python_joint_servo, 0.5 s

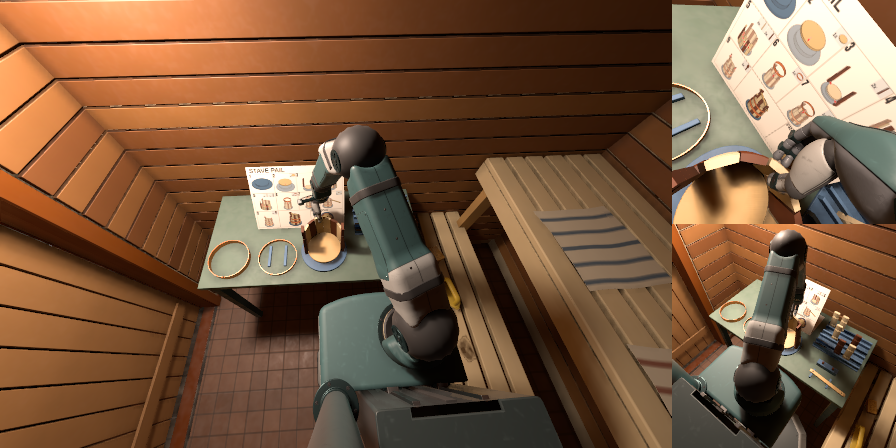R joints -21 53 96 19 8, 547 206 942, -42 -7 -91, 88 22 -42, 17, tips 15 30 124, 24 63 125, 7 63 125. Torso joints 807. Base. Head -4 58. Camera 9 169 1744, 53 -4 -85, -7 -100 0
arm.servo_j([-0.364, 0.930, 1.669, 0.329, 0.132])
arm.gripper.move(0.017)
arm.move_thumb(0.015, 0.030, 0.124)
arm.move_index(0.024, 0.063, 0.125)
arm.move_middle(0.007, 0.063, 0.125)
torso.move(0.807)
base.move(0.000, 0.000, 0.000)
head.move(-0.067, 1.011)

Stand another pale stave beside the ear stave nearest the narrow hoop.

arm.servo_j([-0.367, 0.921, 1.692, 0.318, 0.135])
arm.gripper.move(0.029)
arm.move_thumb(0.015, 0.025, 0.124)
arm.move_index(0.024, 0.069, 0.125)
arm.move_middle(0.007, 0.069, 0.125)
